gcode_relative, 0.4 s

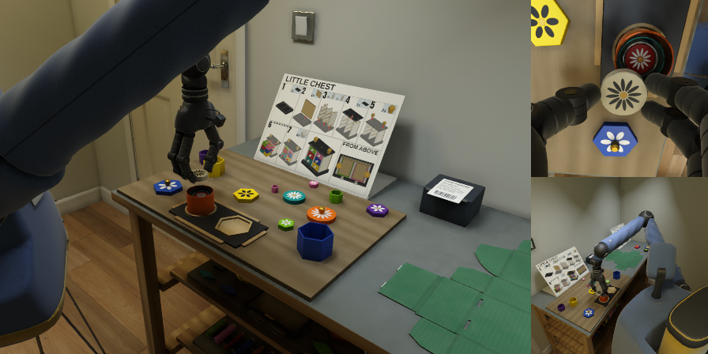R 499 74 115, 1 2 -100, -87 -49 -1, 41, tips 0 -30 176, 15 34 178, -15 34 178. Base. Camera 300 -876 545, 33 84 -42, 93 -36 2

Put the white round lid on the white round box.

G91 G1 X-5.0 Y-5.0 Z-3.0 A-0.4 B-0.1 C-1.3 S26.3
